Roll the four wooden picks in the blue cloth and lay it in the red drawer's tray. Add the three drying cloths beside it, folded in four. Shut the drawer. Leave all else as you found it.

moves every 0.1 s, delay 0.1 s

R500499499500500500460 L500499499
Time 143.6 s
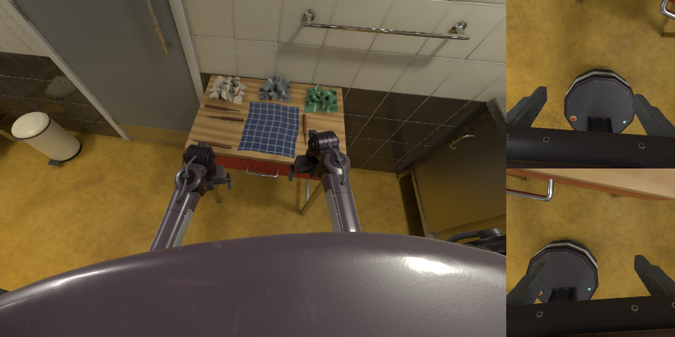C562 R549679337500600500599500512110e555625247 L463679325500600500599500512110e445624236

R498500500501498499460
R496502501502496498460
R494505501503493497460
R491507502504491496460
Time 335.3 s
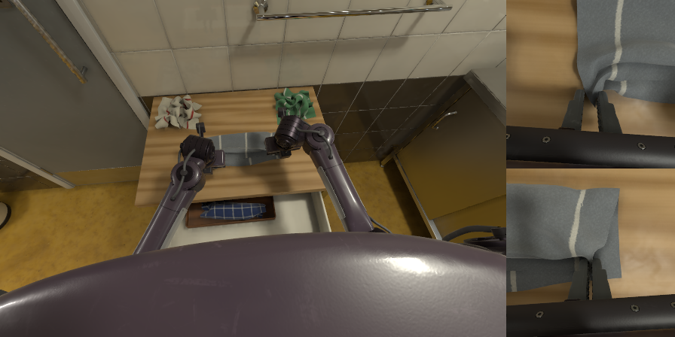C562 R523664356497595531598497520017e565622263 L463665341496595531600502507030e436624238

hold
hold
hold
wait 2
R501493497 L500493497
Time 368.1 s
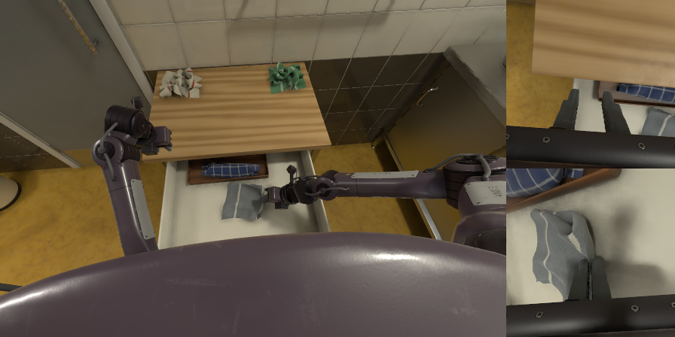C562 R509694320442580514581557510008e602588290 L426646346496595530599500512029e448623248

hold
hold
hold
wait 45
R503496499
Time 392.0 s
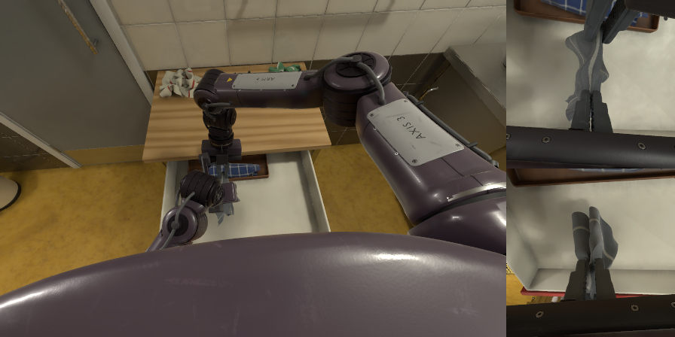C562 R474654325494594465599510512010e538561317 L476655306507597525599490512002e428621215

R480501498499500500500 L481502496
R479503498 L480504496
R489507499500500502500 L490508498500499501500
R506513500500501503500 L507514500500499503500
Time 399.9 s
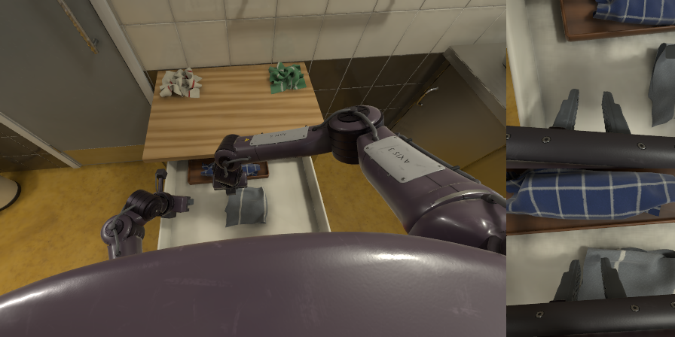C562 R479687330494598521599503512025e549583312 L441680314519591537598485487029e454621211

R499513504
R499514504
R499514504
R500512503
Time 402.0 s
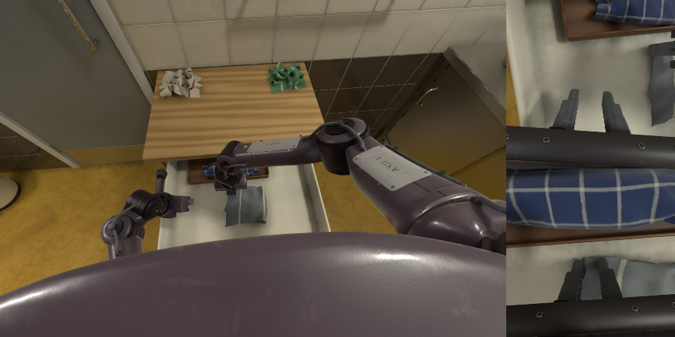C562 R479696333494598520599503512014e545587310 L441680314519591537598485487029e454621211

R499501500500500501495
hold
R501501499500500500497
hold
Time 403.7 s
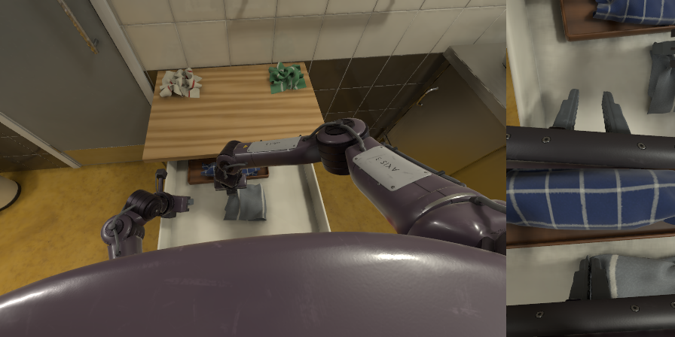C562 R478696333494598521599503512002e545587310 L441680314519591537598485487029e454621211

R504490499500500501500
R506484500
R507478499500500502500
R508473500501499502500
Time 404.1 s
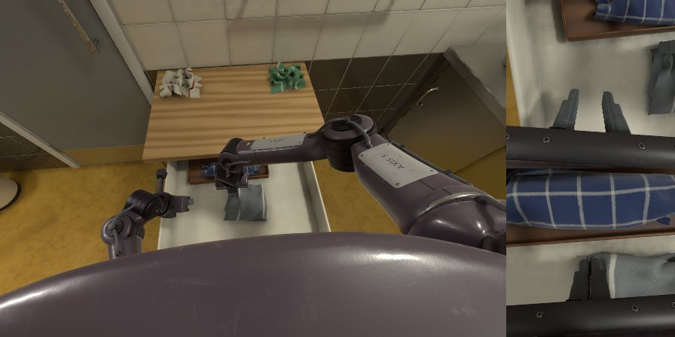C562 R480691333493598521599505512002e551584312 L441680314519591537598485487029e454621211

R511472500501499502500e520485508
R515474500500500502500e523484507
R518477501500500502500e526485505
R522480501501500503500
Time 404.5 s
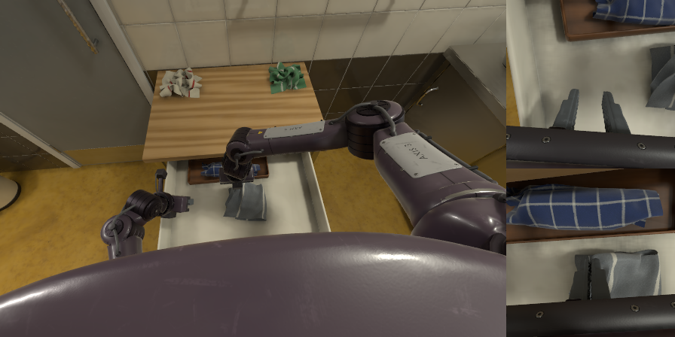C562 R486679334490597521599508512002e562578315 L441681313519591537598485487029e454621211

R524482501501500503500
R525482501501500502500
R525483502501500502500
R526486502501501503500
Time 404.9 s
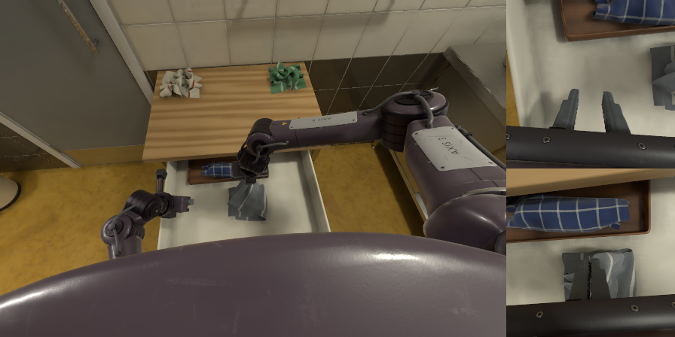C562 R496671335486596523599512513002e576573314 L441680313519591537598485487029e453621211

R526489502501501503500e530488493
R528495502501500502500
R529501502500500502500
R529505501500500502500
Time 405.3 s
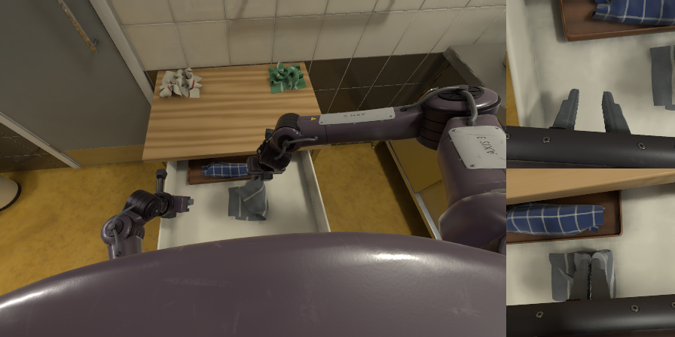C562 R508668336482595524598515512002e590569310 L441681314519591537598485487029e453621211

R529506501500500502500
R529506502500500502500
R528506502500500502500
R526505501501500502500e518495487
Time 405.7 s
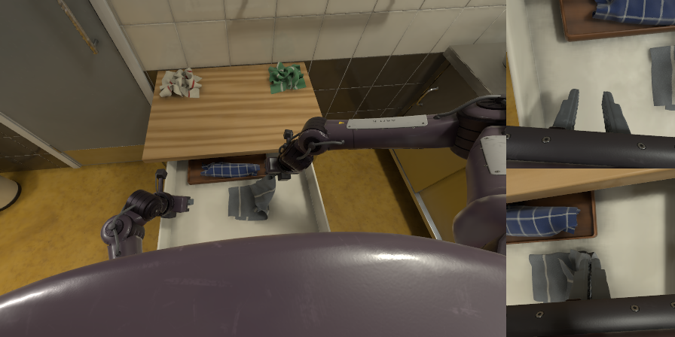C562 R521671337479595524598518512002e601568303 L441680314519591537598485487029e453621211

R523504501501500502500
R518503501
R513503500500500501500
R507501500
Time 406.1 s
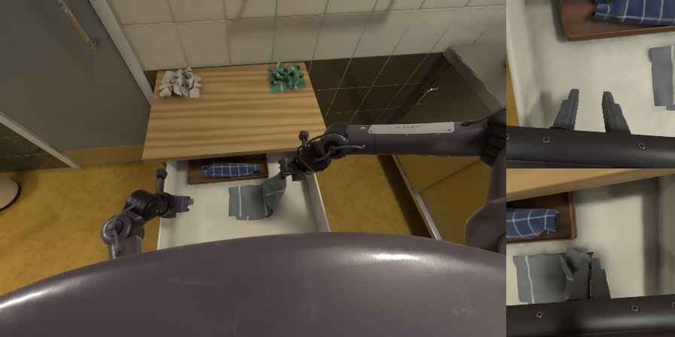C562 R530672338477594525597521512002e607566298 L441680314519591537598485487029e453621211

hold
hold
hold
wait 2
R498499499
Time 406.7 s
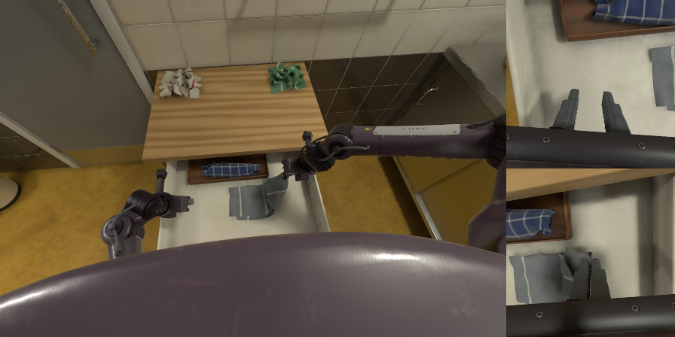C562 R531673338477594525597521512002e607566298 L441680314519591537598485487029e453621211

hold
hold
hold
L505501502499499500500
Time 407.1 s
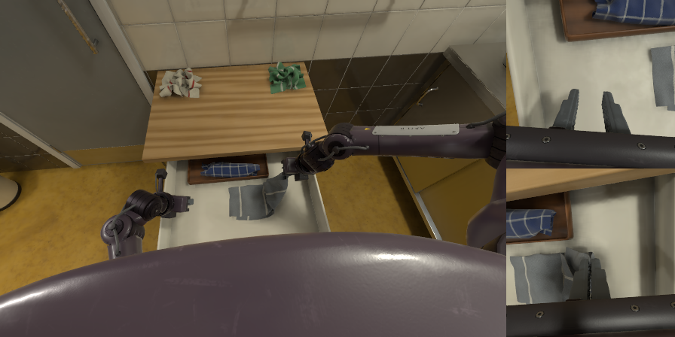C562 R531673338477594525597521512002e607566298 L441680314519591537598485487029e453621211

L511502505499498501500
L518503509499497501500
L523503512499496501500
L527504514498495502500
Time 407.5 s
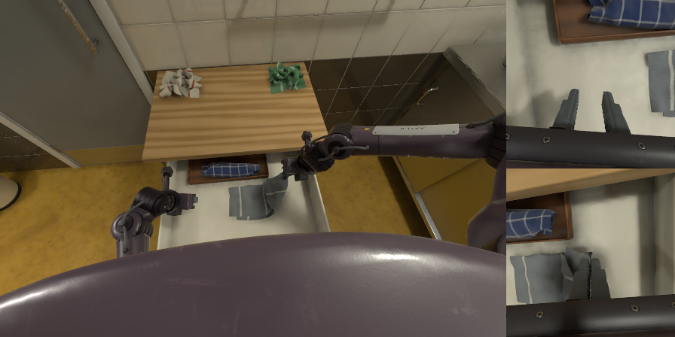C562 R531673338477594525597521512002e607566298 L447682317516592536599486491029e449621211

L530505514498495502500
L530505515498495502500
L530506515498494502500
L530508514498494502500
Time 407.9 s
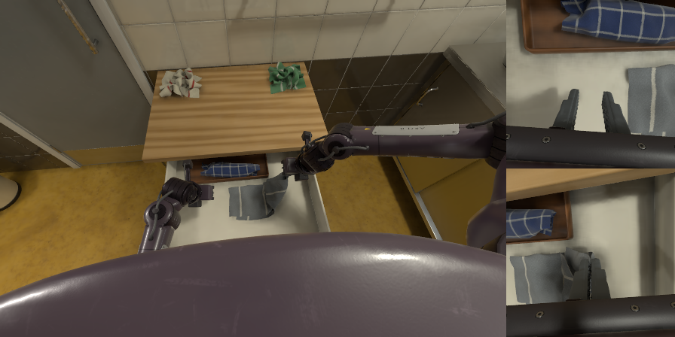C562 R531673338477594525597521512002e607566298 L460684324511593534599489500029e440623218

L529510512498495503500
L527510511499495503500
L523509510499495502500
L518507507499496501500
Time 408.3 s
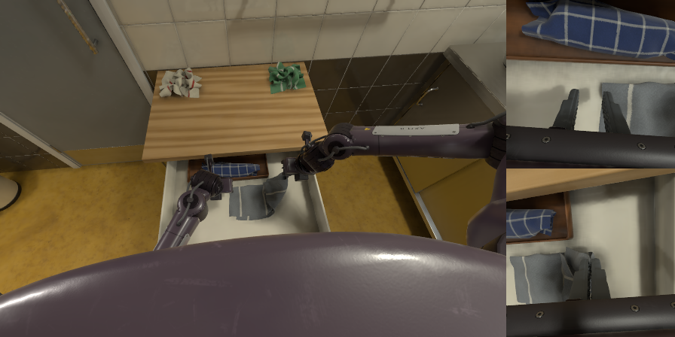C562 R531673338477594525597521512002e607566298 L472689330504595532599493508029e438624230

L513505504500498501500
L507502502500499501500
hold
hold
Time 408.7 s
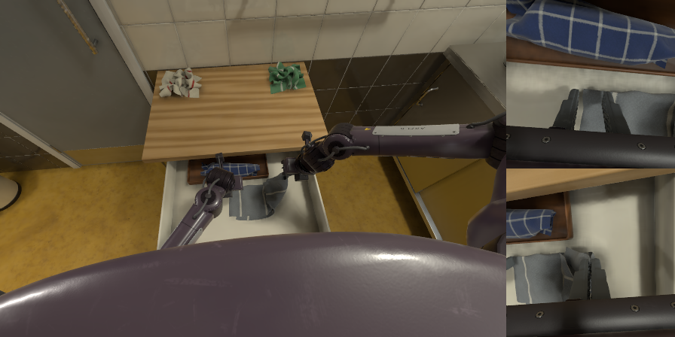C562 R531673338476594525597521512002e607566298 L477691332501595531599495512029e438624234

hold
hold
hold
L499500499
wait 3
L499504500
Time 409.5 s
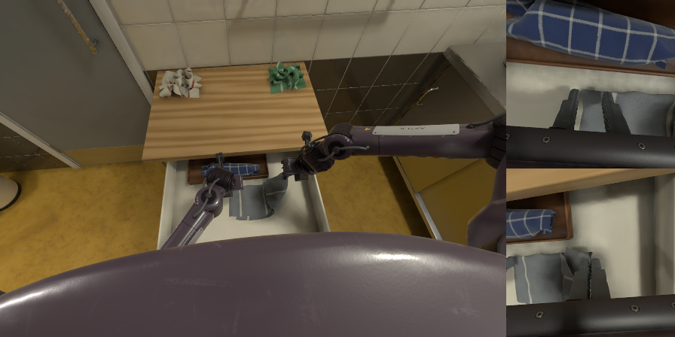C562 R531673338476594525597521512002e607566298 L477691332501595531599495512029e438624234

L500510501
L500512502
L500510502
L500505501
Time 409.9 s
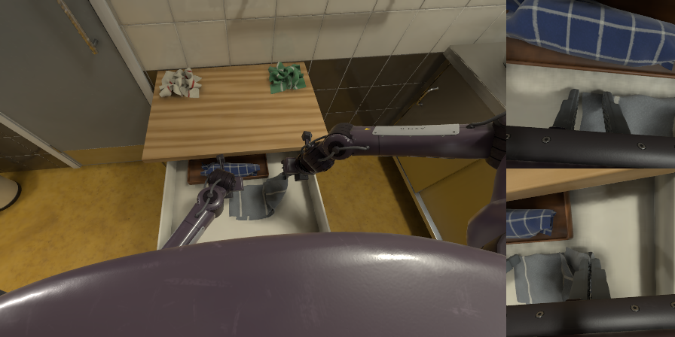C562 R531673338476594525597521512002e607566298 L477696333501595531599495512029e440624235

hold
hold
hold
L499501500
L499502500
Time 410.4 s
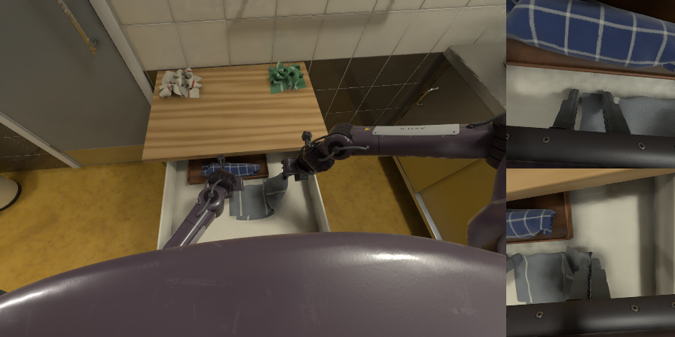C562 R531673338476594525597521512002e607566298 L477696333501595531599495512029e440624236

L500502500
hold
L499503500
hold
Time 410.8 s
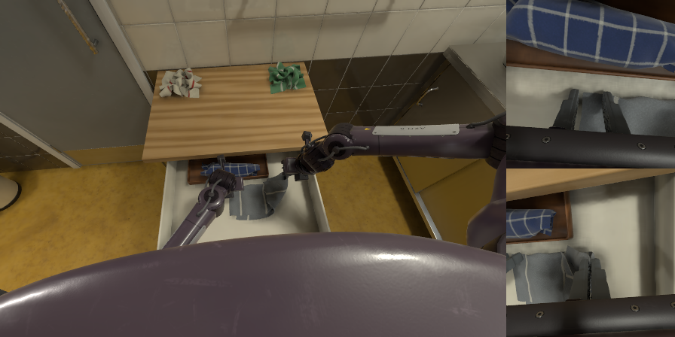C562 R531673338477594525597521512002e607566298 L478697334501595531599495512029e440624236

L499502499
hold
hold
L499502499500500500494
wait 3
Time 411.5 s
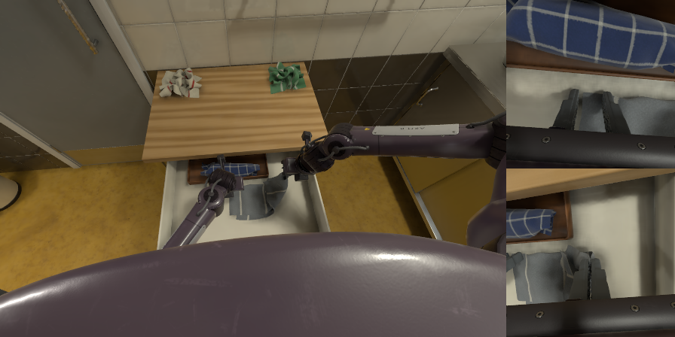C562 R531673338476594525597521512002e607566298 L478697334502595531599494511023e441624236

L498503498500499500494
hold
L498502498500500501494
hold
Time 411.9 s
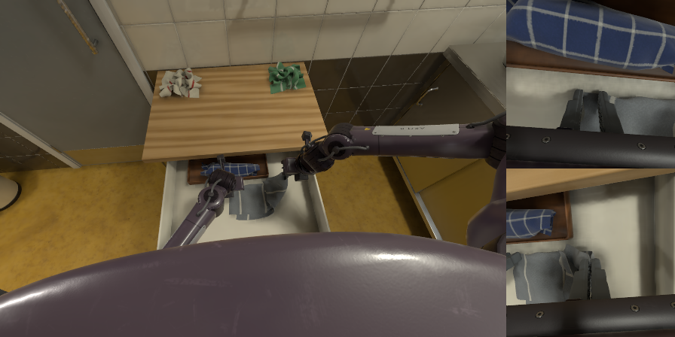C562 R531673338476594525597521512002e607566298 L477696334502595532599494512014e440624236

L499503498500500500495
hold
L499503498499500500497
hold
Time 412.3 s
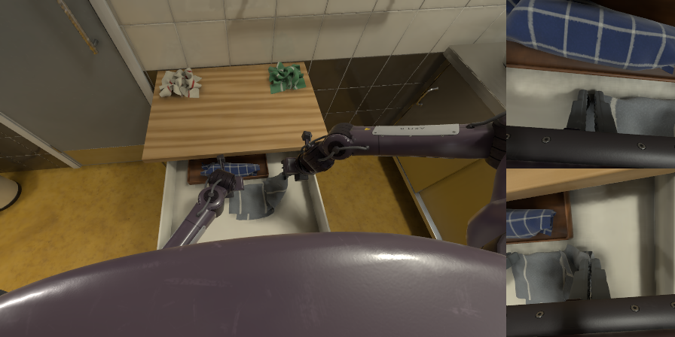C562 R531673338476594525597521512002e607566298 L478696334502595532599494512007e440624236

L498502497
hold
L498503498500500501497
L498503498500500501504
L498502498500500500504
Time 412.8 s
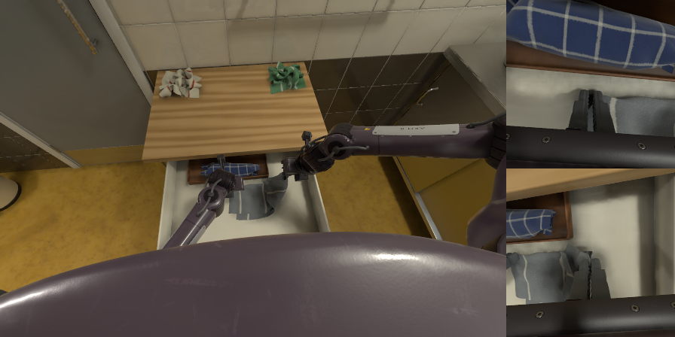C562 R531673338476594525597521512002e607566298 L478696334501595532599495512006e440624236

hold
hold
hold
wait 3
R499496499501500499500 L497497497
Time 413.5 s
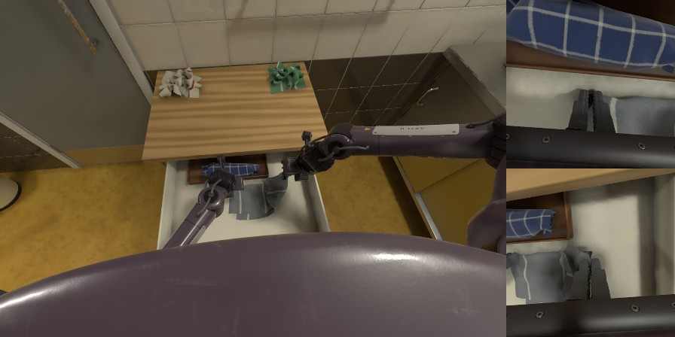C562 R531673338476594525597521512002e607566298 L478696334502595532599494512006e440624236

R500492499503501499500 L495491497
R500487499504501499500 L493484497500500500504
R499483499505501498500 L493478497501500500504
R497480498505501498500 L492473496501499501500
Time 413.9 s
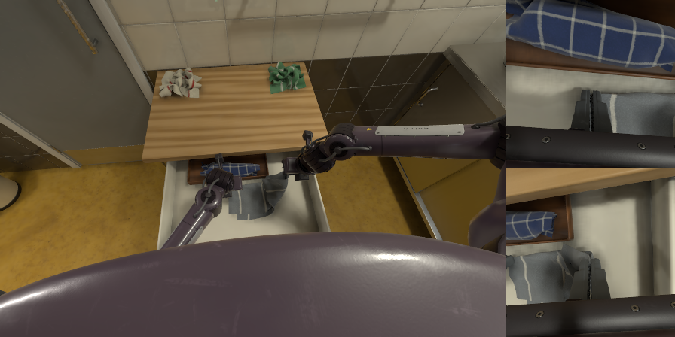C562 R531669338478593529597519512002e608565297 L476691333502595532599494511002e438624233

R496479498504501498500 L491471496501499501500
R495479498504500499500e499491502 L490470496502500500500
R494479498504500499500 L489470497502500500500
R493480498503501499500 L490471497502500501500
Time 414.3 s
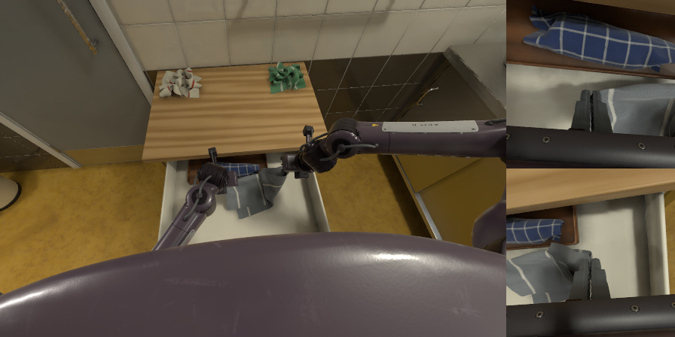C562 R529660338480591536598516512002e609561297 L472678331501594534599495512002e434624229

R493480498503501499500 L489471497503500501500
R493479497503500499500 L488471497503500500500
R493479497503500500500 L488471496503500500500
R495479498503501499500 L489470496503499501500
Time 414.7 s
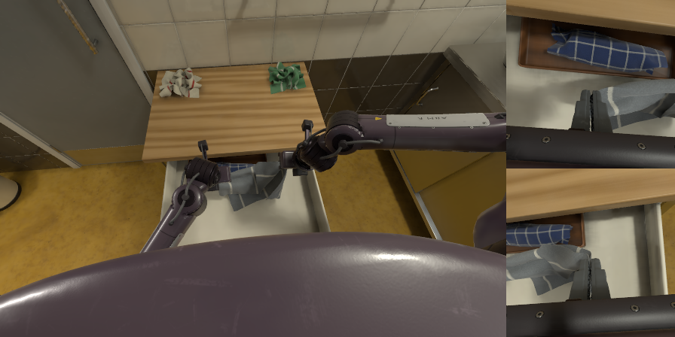C562 R527650337482590540598515512002e609559297 L467665330500592538599495512002e430623226

R495479498502501499500 L489471497503499501500
R495479499502500499500 L489471498503500500500
R496479499502500499500 L489470498503500500500
R497479498502500499500e497488506 L492470497503500501500
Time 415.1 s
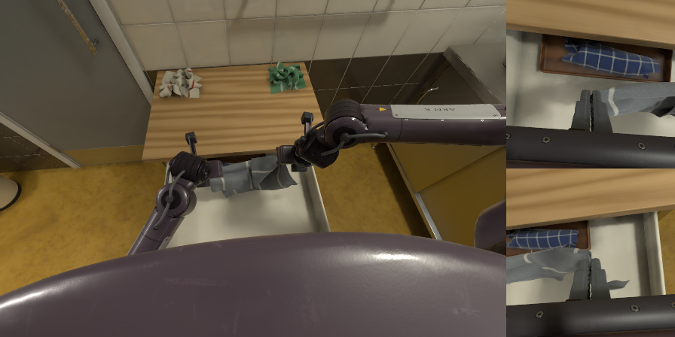C562 R525641337483589543598513512002e608557299 L463652329500591542599495512002e428622224

R498479499e497489504 L493469498
R497479499502500499500e496492504 L494469499502500500500
R497479499e497491505 L496469499502500500500
R498478499502501499500 L496469499502500501500
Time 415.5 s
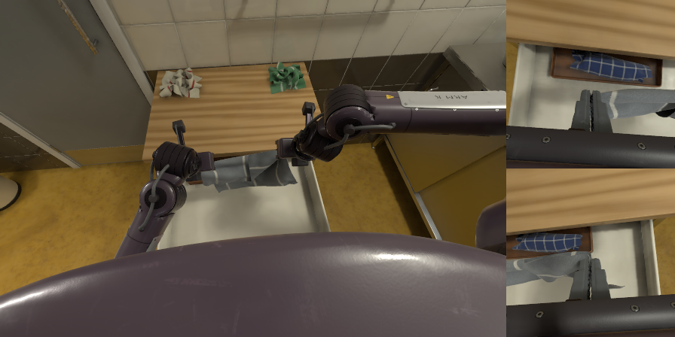C562 R524632336484587546598512512002e607552300 L460639329499589546599495512002e427622227

R497478499 L495469499503499500500
R497480498501500499500 L495472499
R498483498502500499500 L496475499502500500500
R498487499 L497480499
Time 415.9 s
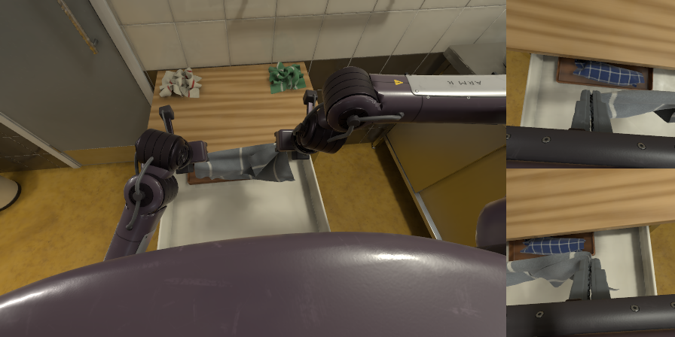C562 R523623336485587548599511512002e606548302 L458625329499587549599495512002e427623231

R499491499 L498486499
R499494499 L499492499
hold
hold
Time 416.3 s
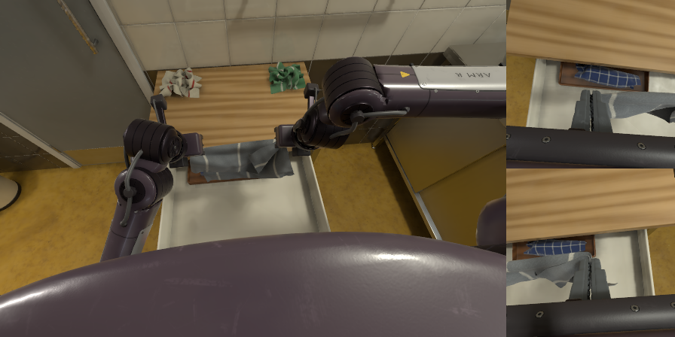C562 R522620336485586548599510512002e605547302 L457620329499587549599495512002e428623233

hold
hold
hold
hold
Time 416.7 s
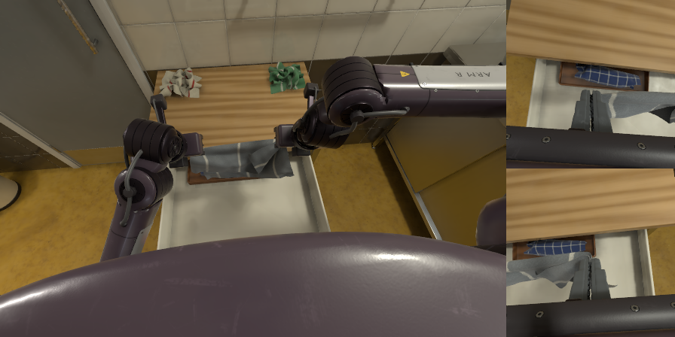C562 R522620336485586548599510512002e605547302 L457620329499587549599495512002e428623233

B505500500
B515500500
B527500501
B536500501
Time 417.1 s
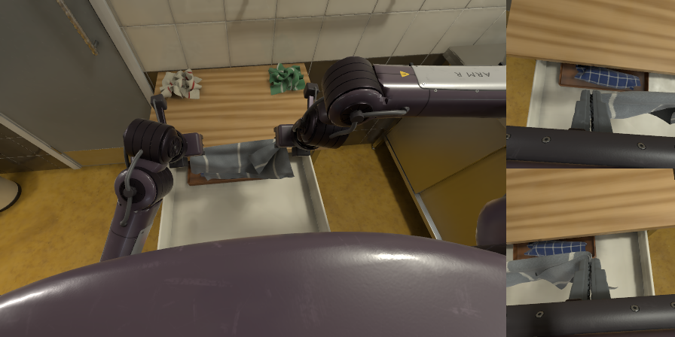C561 R522619337485586549599510512002e604547307 L457620330499587550599495512002e427623237

B542500501
B544501501
B542501501
L499498496501500501500 B535500501
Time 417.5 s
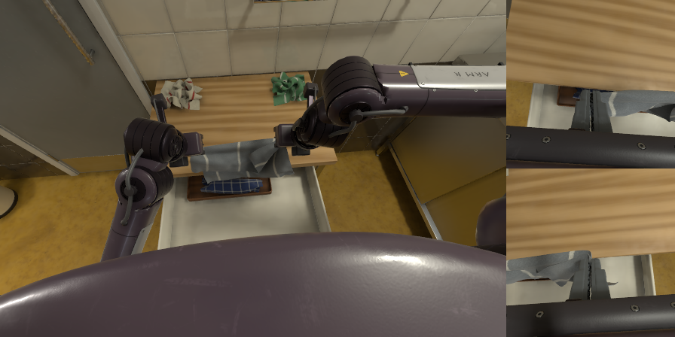C562 R522620336485586548599511512002e604547304 L457621329499587549599495512002e427623234

B526500500
B516500500
hold
hold
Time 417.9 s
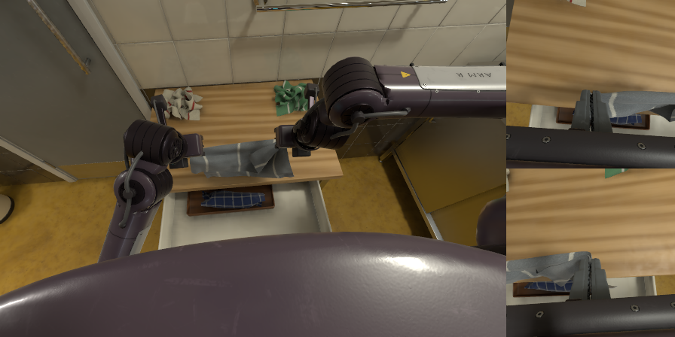C562 R522620335485586548599510512002e605547301 L457620328498587549599495512002e427622231

hold
hold
hold
hold
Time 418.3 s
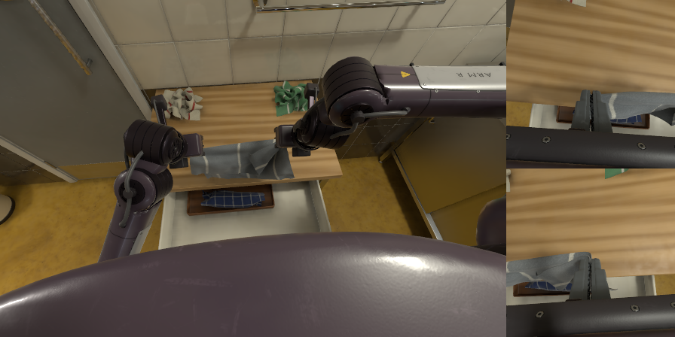C562 R522620336485586549599510512002e605547303 L457620329498587550599496512002e427623233

hold
hold
hold
R500499499
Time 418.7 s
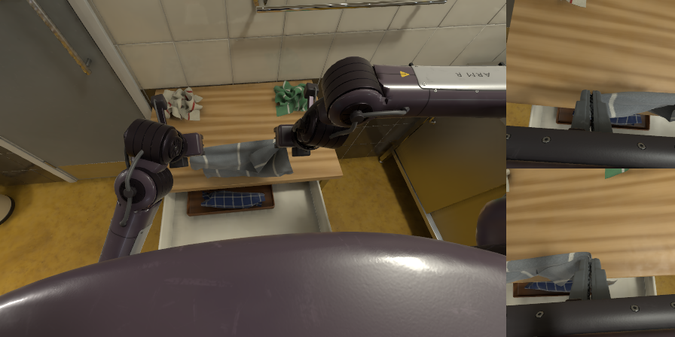C562 R522620336485586548599510512002e605547302 L457620329498587550599495512002e427622233

hold
R499500499500498500500
R499499499501496499500
R499499498502492499500
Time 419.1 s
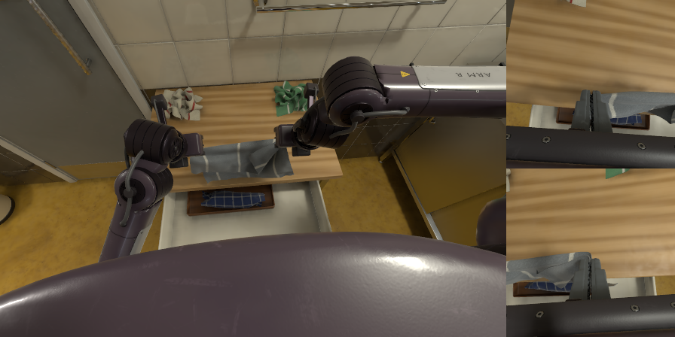C562 R522620336484586548598510514002e606547302 L457620329498587550599495512002e427622233

R498499498503489499500
R498499499504487499500
R498498499504485499500
R498499499504484499500
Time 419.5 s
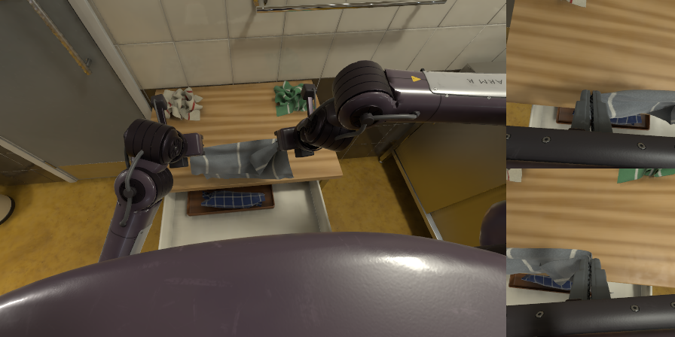C562 R522620336477584549595507532002e611549296 L457620329498587550599495512002e427623233

R498499498504483499500
R497499498504483499500
R497499498504484499500
R498499498504484498500
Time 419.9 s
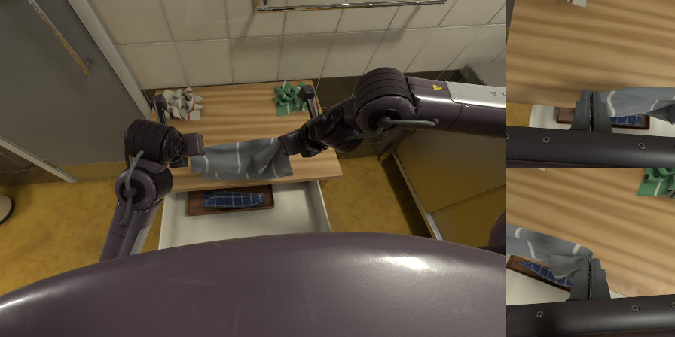C562 R521620336466582546584503555002e617550289 L457620329498587550599496512002e427623233

R498499498504484498500
R497499498504484499500
R498499498504484499500
R498499498503484498500
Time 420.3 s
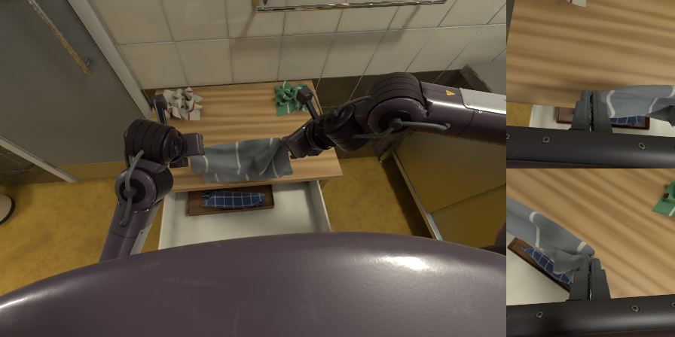C562 R520620336457580542568498574002e621551284 L457620329498587550599496512002e427623233

R498499498503486498500
R498499498503489499500e502497497
R499499498502491500500
R499499498501495500500
